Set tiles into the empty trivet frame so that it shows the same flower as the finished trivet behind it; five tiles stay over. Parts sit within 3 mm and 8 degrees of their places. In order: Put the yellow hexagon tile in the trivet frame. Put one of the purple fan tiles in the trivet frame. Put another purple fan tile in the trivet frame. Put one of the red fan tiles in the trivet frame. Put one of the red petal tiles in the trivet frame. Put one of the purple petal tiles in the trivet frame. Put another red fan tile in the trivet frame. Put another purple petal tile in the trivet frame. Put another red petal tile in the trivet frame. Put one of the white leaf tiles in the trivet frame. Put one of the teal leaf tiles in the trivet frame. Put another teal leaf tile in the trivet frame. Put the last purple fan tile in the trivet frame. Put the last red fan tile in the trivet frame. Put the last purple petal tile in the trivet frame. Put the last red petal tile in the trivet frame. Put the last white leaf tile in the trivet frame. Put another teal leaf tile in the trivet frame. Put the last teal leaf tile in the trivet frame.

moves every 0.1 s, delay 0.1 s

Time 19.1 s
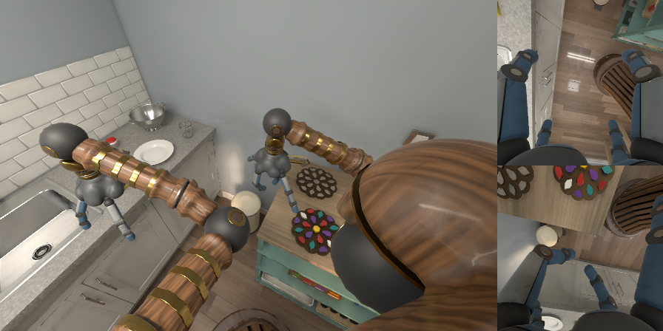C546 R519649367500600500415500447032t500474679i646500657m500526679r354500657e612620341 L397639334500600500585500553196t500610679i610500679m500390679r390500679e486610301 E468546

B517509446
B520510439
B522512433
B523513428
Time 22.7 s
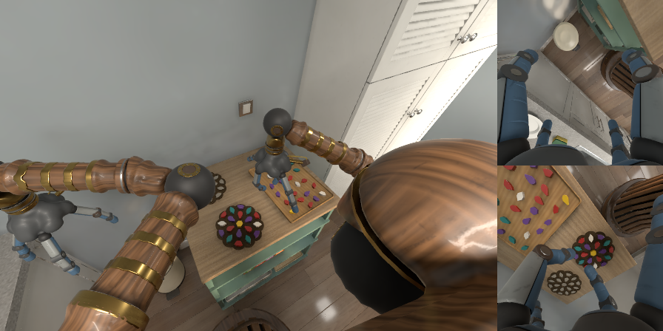C546 R519649367500600500415500447032t500474679i646500657m500526679r354500657e612620342 L360647311501600500585499552196t500610679i610500679m500390679r390500679e460587315 E468546

L484503487
L493501493
hold
L499500498
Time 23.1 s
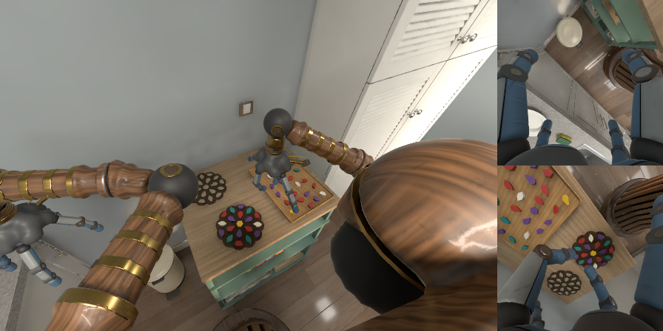C546 R520649367500600500415500447032t500474679i646500657m500526679r354500657e612620342 L353648307500600500585500553196t500610679i610500679m500390679r390500679e456589316 E468546

hold
hold
hold
hold
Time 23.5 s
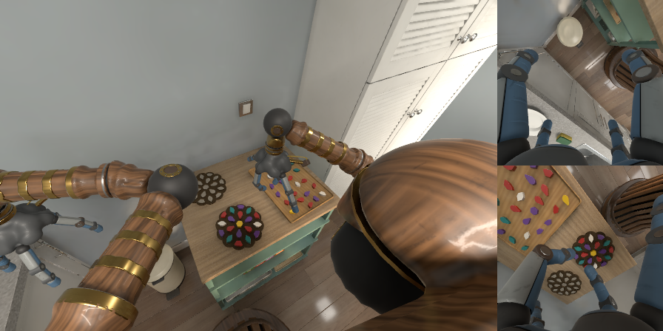C546 R519649367500600500415500447032t500474679i646500657m500526679r354500657e612620342 L353648307500600500585500553196t500610679i610500679m500390679r390500679e456589316 E468546

hold
R501499498
R501500498500501500500
R502501498
R504502498500502500500
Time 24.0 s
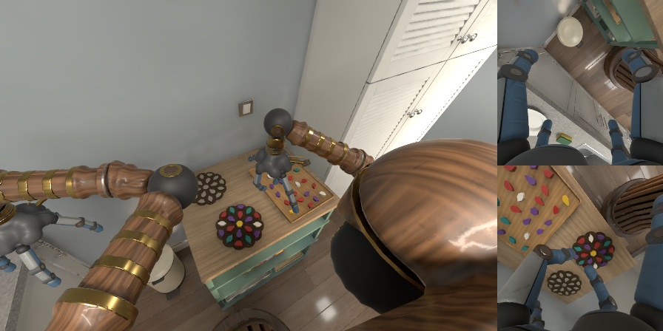C546 R520650367500600500414500448032t500474679i646500657m500526679r354500657e612620341 L353648307500600500585500553196t500610679i610500679m500390679r390500679e456589316 E468546

R505502498500502500500
R506503498499503500500
R507504498499503500500
R508505498500504500500
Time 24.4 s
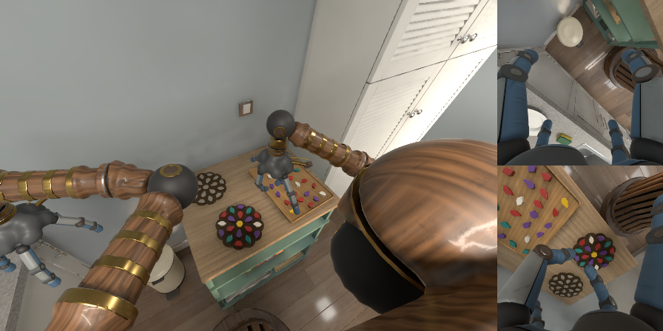C546 R522651367500600499413499451032t500474679i646500657m500526679r354500657e614622338 L353648307500600500585500553196t500610679i610500679m500390679r390500679e456589316 E468546

R509506498500504500500
R510506497499505500500
R512506497499505500500
R513507497499505500500
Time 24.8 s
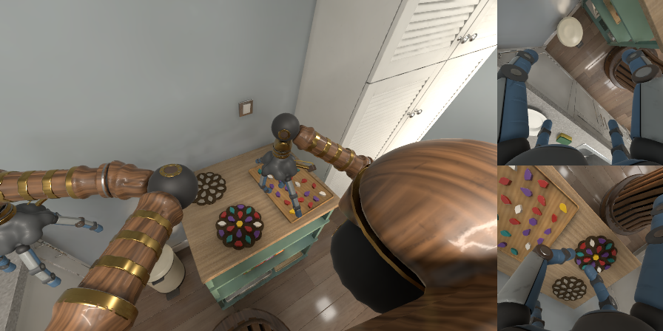C546 R527654366499600498409499458032t500474679i646500657m500526679r354500657e617624333 L353648307500600500585500553196t500610679i610500679m500390679r390500679e456589316 E468546

R513508496499506500500e506509484
R513508496499507500500e505511483
R514509496499507500500
R515510495499507500500
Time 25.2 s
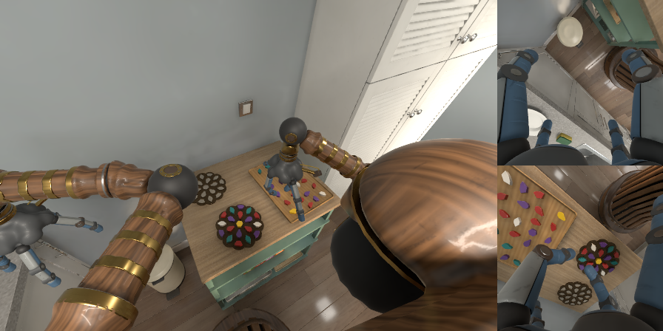C546 R533658365499600496406497466032t500474679i646500657m500526679r354500657e620628325 L353648307500600500585500553196t500610679i610500679m500390679r390500679e456589316 E468546

R515510494499508500500
R516510493499509500500
R516511493499508500500e504512477
R516511493498508501500
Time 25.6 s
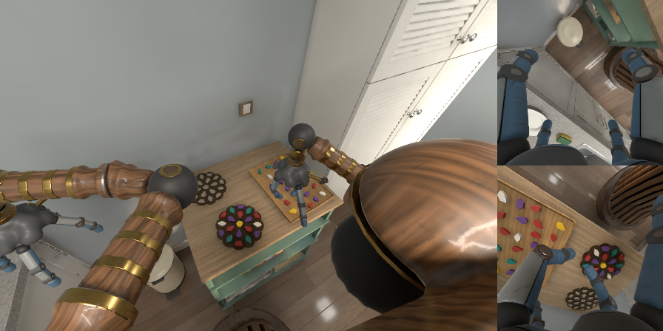C546 R540663363498600495402497478032t500474679i646500657m500526679r354500657e624632314 L353648307500600500585500553196t500610679i610500679m500390679r390500679e456589316 E468546

R516511492498509501500
R516511491499510500500
R516512490499510500500e501512475
R516512490499510501500e499514473
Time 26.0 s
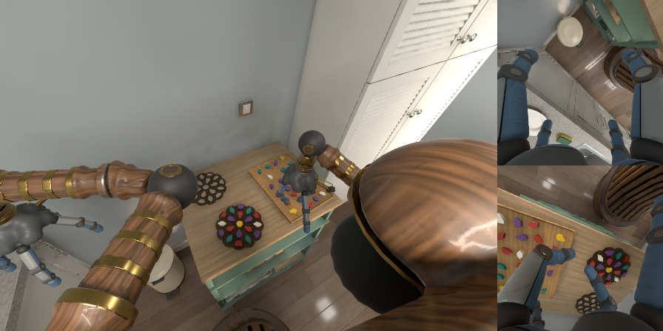C546 R547669360495600493400495492032t500474679i646500657m500526679r354500657e625637302 L353648307500600500585500553196t500610679i610500679m500390679r390500679e456589316 E468546

R515512490499510501500e499512473
R514512489498510501500e498511473
R515512489498511500500e497511474
R514512488499511501500e495511473
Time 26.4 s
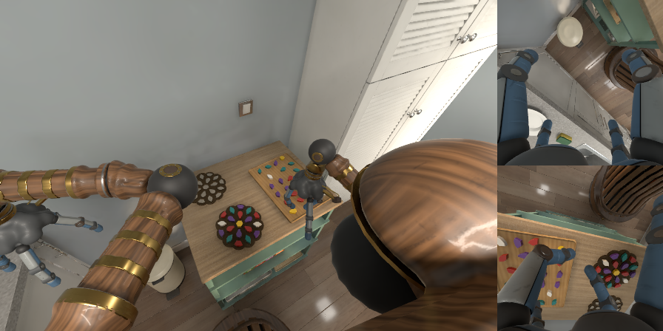C546 R553675356492599491401493508032t500474679i646500657m500526679r354500657e625643289 L353648307500600500585500553196t500610679i610500679m500390679r390500679e455589316 E468546

R513511488499511501500e494512472
R512511488499511501500e492513473
R512511488499511501500e490512473
R511511488499511501500e489512473
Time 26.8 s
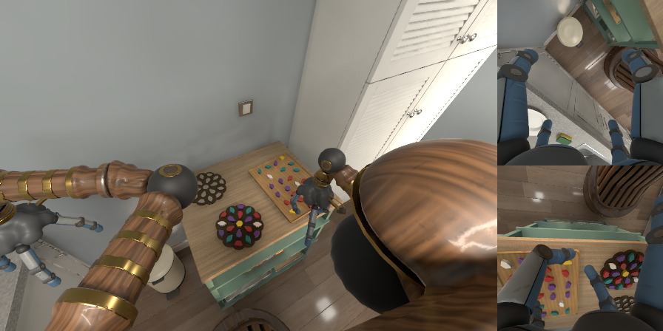C546 R559680352489599492404491525032t500474679i646500657m500526679r354500657e621648275 L353648307500600500585500553196t500610679i610500679m500390679r390500679e455589316 E468546

R510511489499512501500e488512474
R509511489499512501500e486513476
R508510489499512502500e485512476
R508509490500512502500e484511476
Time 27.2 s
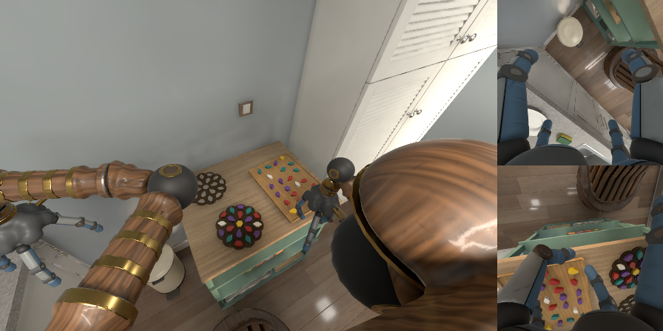C546 R563685347485599493410489542032t500474679i646500657m500526679r354500657e615653263 L353648307500600500585500553196t500610679i610500679m500390679r390500679e455589316 E468546

R507509490500511501500e482512478
R506509490500511501500e480512480
R506508491499512501500e480512482
R506507492500512502500e479511483
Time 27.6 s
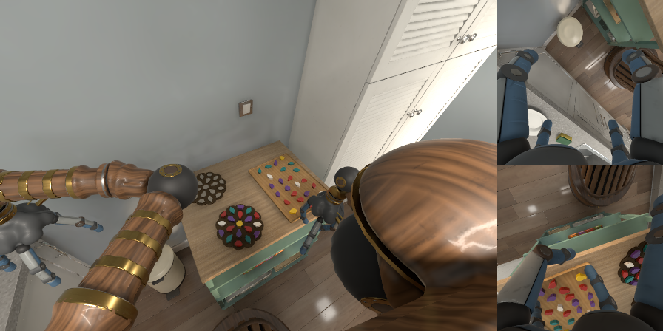C546 R566690344481598496419487558032t500474679i646500657m500526679r354500657e607658252 L353648307500600500585500553196t500610679i610500679m500390679r390500679e456589316 E468546

R505507493500512502500e478511484
R504506494500511501500e477511486
R505505495500511501500e477510488
R505505496501512501500e477511489
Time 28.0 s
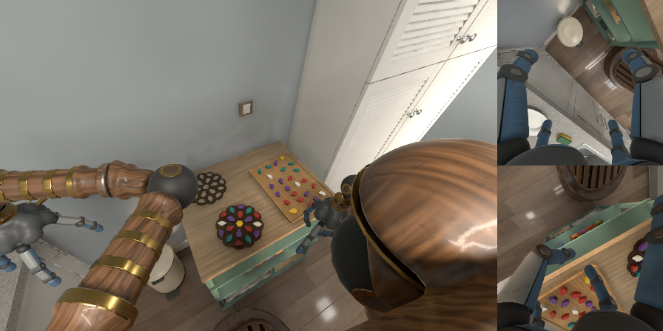C546 R568693342478597499431485571032t500474679i646500657m500526679r354500657e597663245 L353648307500600500585500553196t500610679i610500679m500390679r390500679e456589317 E468546

R505505496501512501500e476511490
R504504497501511502500e476510493
R504503498501511502500e477509495
R505502499501511501500e477509497
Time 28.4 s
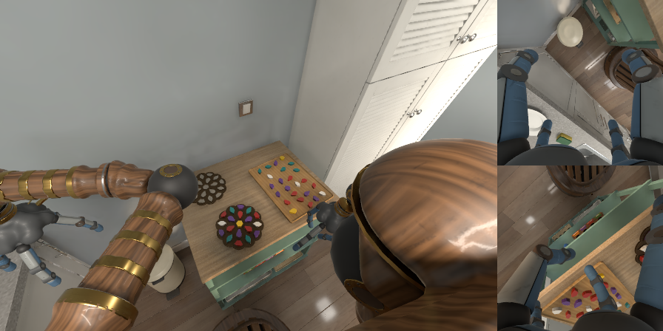C546 R571695341475597505446482582032t500474679i646500657m500526679r354500657e586667240 L353648307500600500585500553196t500610679i610500679m500390679r390500679e456589317 E468546

R506502499501511501500e477508498
R506501500501510501500e477508500
R506501500501510500500e478508501
R506500501501510500500e479507502
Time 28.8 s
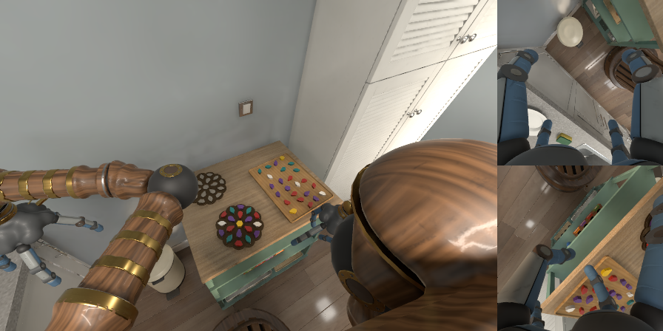C546 R573696342475596511460479589032t500474679i646500657m500526679r354500657e576670239 L353648307500600500585500553196t500610679i610500679m500390679r390500679e456589317 E468546

R508500501502510501500e479507503
R508499502502510501500e480507504
R508499502501510500500e482506506
R508498502501509500500e483506507
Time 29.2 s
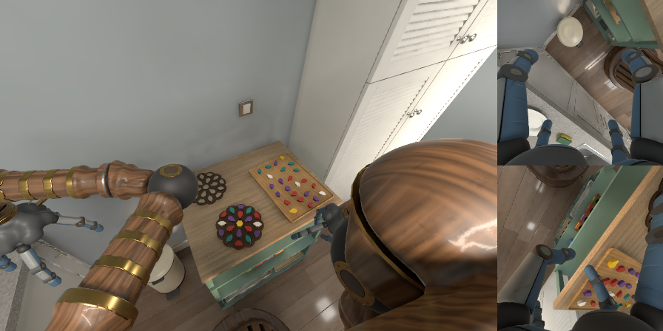C546 R577696343476596517475477594032t500474679i646500657m500526679r354500657e568673240 L353648307500600500585500553196t500610679i610500679m500390679r390500679e456589317 E468546

R509498502502509500500e484505507
R509497503502509500500e484505507
R509497502502509500500e486504508
R509497502502508500500e487504508
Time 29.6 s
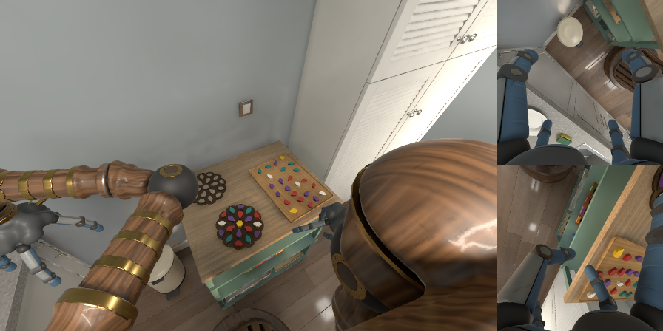C546 R581696345478595523488475596032t500474679i646500657m500526679r354500657e561675242 L353648307500600500585500553196t500610679i610500679m500390679r390500679e456589317 E468546

R510497502502508500500e488504509
R510496502501508500500e489504509
R510496502501507500500e491503509
R510496501501507500500e491503508
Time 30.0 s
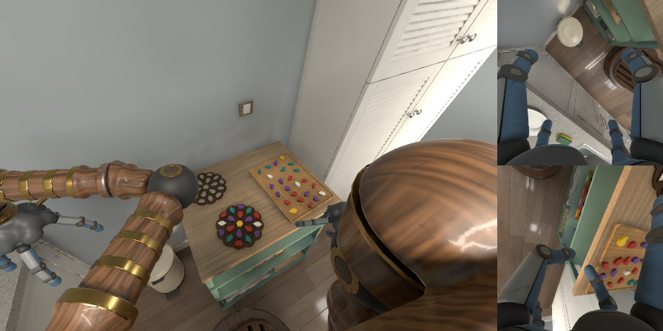C546 R586694347481594527500472596032t500474679i646500657m500526679r354500657e556676246 L353648307500600500585500553196t500610679i610500679m500390679r390500679e456589317 E468546

R510496501502507499500e491503508
R509496501502506499500e492503508
R509496500501505500500e494502508
R509496500501505500500e495502508
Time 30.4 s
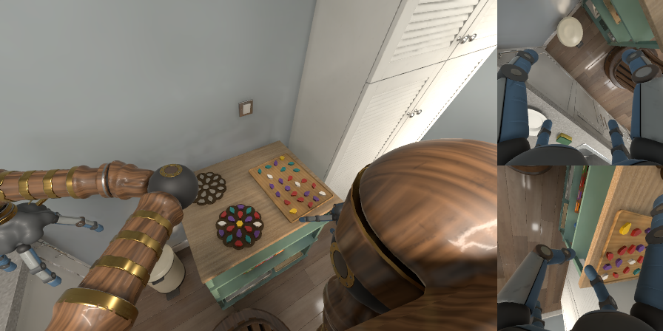C546 R590693348484594531509470595032t500474679i646500657m500526679r354500657e553677249 L353648307500600500585500553196t500610679i610500679m500390679r390500679e456589317 E468546

R508497501501505499500e495502507
R508497500501505499500e496502506
R507496499501505500500e497501506
R506496499501504500500e497501506
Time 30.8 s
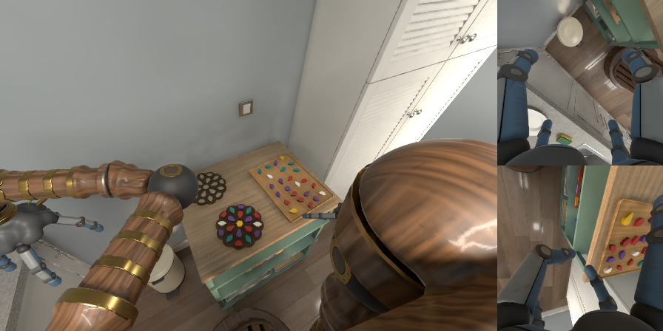C546 R594692348487593533516469594032t500474679i646500657m500526679r354500657e551678251 L353648307500600500585500553196t500610679i610500679m500390679r390500679e456589316 E468546

R506497500501503499500e497501505
R505498500501503499500e498501505
R505498499e498501504
R504497499501502500500
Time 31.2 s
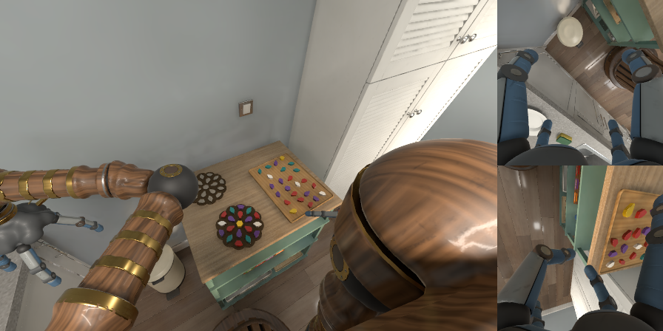C546 R597691349489593535521468592032t500474679i646500657m500526679r354500657e550678253 L353648307500600500585500553196t500610679i610500679m500390679r390500679e456589317 E468546

R503498499
R502499498500501500500
hold
R500499499
